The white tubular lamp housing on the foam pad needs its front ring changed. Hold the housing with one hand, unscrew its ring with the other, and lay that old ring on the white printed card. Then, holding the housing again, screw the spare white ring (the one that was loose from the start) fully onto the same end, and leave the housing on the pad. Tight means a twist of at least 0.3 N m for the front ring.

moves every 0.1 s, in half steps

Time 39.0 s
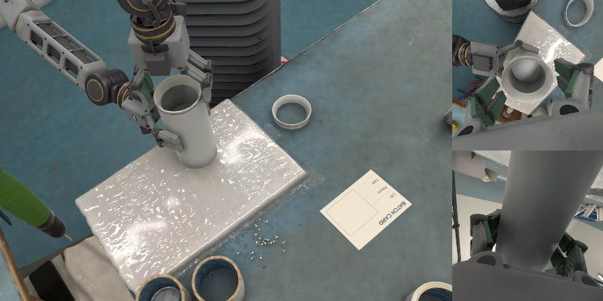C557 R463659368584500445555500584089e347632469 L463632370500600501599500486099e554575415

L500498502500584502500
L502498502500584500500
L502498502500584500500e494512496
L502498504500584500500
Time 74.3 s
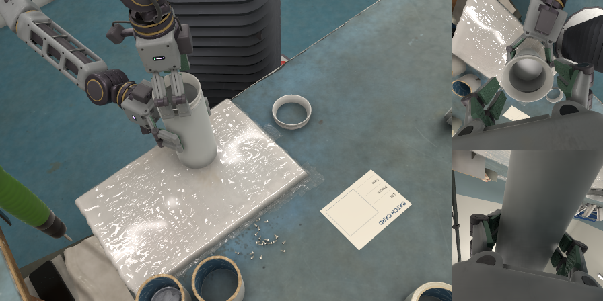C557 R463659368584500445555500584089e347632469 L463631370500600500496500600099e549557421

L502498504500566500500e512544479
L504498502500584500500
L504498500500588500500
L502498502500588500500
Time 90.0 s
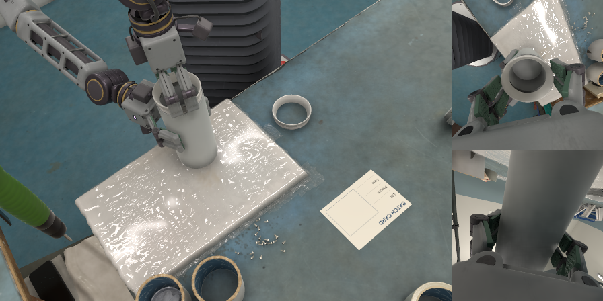C557 R463659368584500446554500584089e347632469 L463630370500600499541499409089e554573415

L502496502502414500500e492494501
L502496502502414500500
L502496502502412500500e492488503
L502496504502412500500
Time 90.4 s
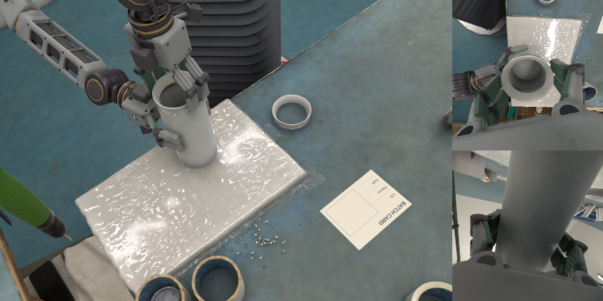C557 R463659368584501446554500584089e347632469 L463630370500600500587500451089e553571416

L502496504502412500500e492488503
L502496504500412500500
L502496502500412500500
L502496502500412500500e494490504
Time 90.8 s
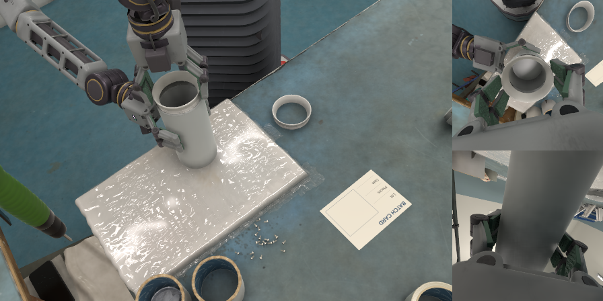C557 R463659368584500446554501584089e347632469 L463630370500600500599500512089e552568417

L502496502500410500500
L502496504500410500500e492484505
L502496504500412500500
L502496502500412500500e491484507
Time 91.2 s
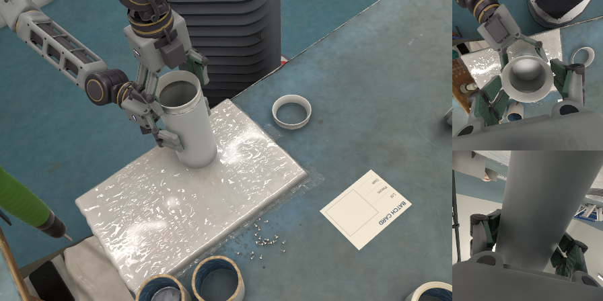C557 R463659368584500445555501584089e347632469 L463630370500600500572500569089e551564418

L504498502500412500500
L502496502500412500500
L502496502500412500500e489482507
L502496502498410500500e483470513
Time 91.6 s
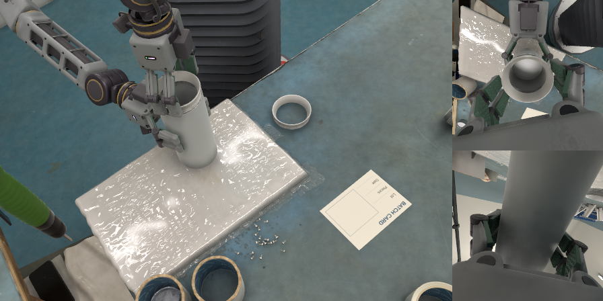C557 R463659368584500445555500584089e347632469 L463630370500600501525499597089e550560420

L502492502498430500500
L502488502500464500500
L502486502
hold
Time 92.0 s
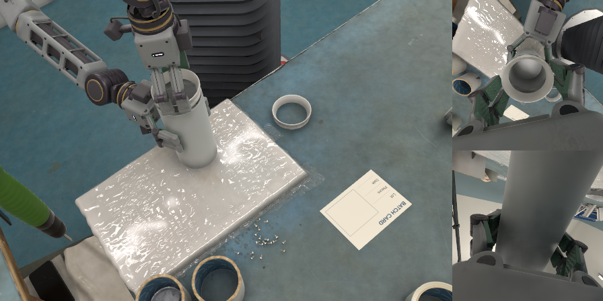C557 R463659368584500445555500584089e347632469 L463629370500600500493500600089e549557422

hold
hold
L508488501
L516476497500502500500
L537470487500506500500e518494505
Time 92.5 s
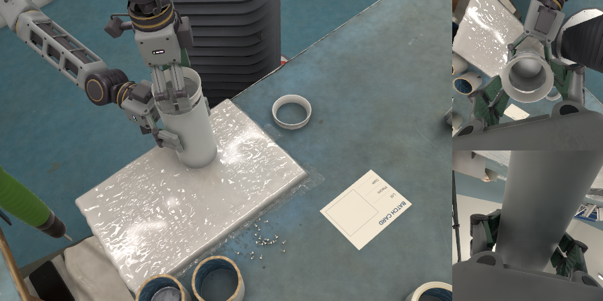C557 R463659368584500445555500584089e347632469 L464627370500600500493500600089e550556422

L562472476500508500500e532498506
L585480466500510500500e548506505
L597488461500510500500e556514504
L601500459500510500500e554518504
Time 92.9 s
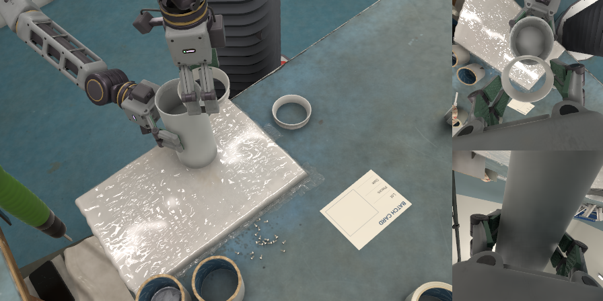C557 R463659368584500445555500584089e347632469 L480623363500600500500500600089e560556424

L599510461500510500500e550520503
L593528464500510498500e546526503
L589540466498510498500e540530499
L584556468498508498500e536536497
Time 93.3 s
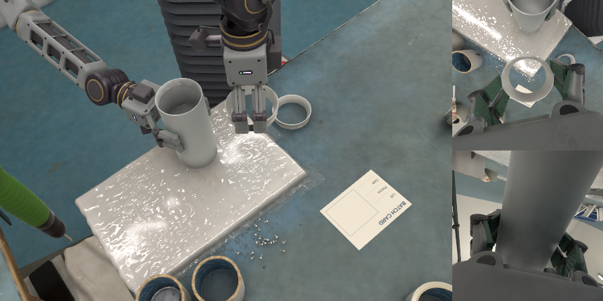C557 R463659368584500445555500584089e347632469 L499628355500600500507500600089e571561425

L582560468500506500500e534536496
L582562468500506500500e530536496
L582560468500508500500e526538496
L582560468498508500500e528550494
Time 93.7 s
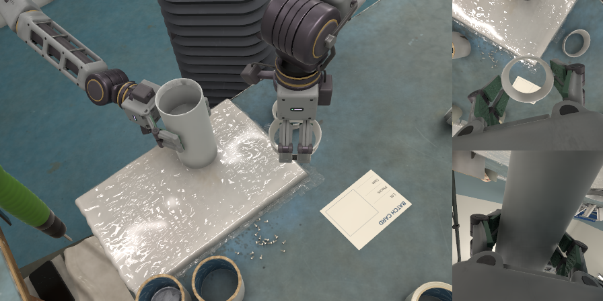C557 R463659368584500445555500584089e347632469 L516642347500600501513499599089e579568425

L580562468498508500500e528558494
L582562468498506500500
L582562470500506500500
L582560470500508498500
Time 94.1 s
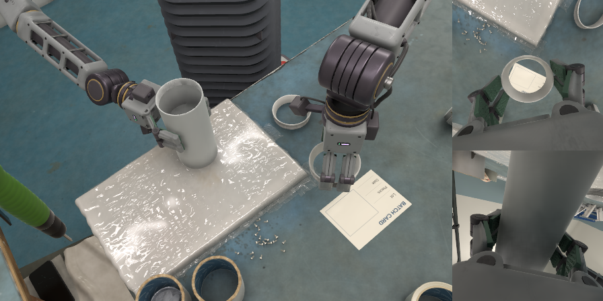C557 R463659368584500445555500584089e347632469 L531654341499600500517500599089e585578425

L578560469498508498500
L566562475498506500500e497532490
L552562480498504500500e491532487
L529560488
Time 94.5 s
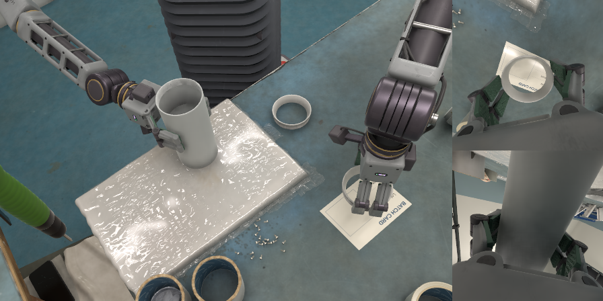C557 R463659368584500445555500584089e347632469 L548669334499600501522500597089e586585424

L512560499
L502544502
L500526502
L498508502
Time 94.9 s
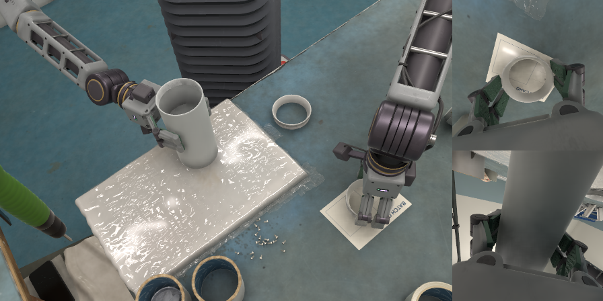C557 R463659368584500445555500584089e347632469 L550679333500600500522500597089e585590423

hold
L500496504
hold
hold
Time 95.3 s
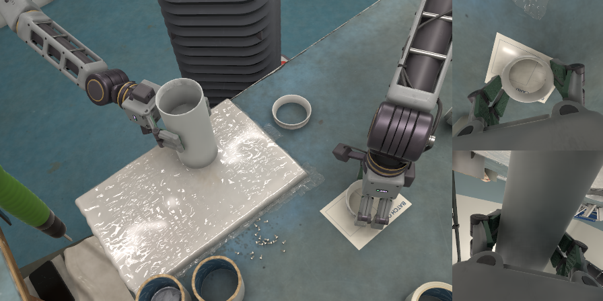C557 R463659368584500445555500584089e347632469 L550680333500600500522500597089e586591423

hold
L496496504
hold
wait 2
L498496502
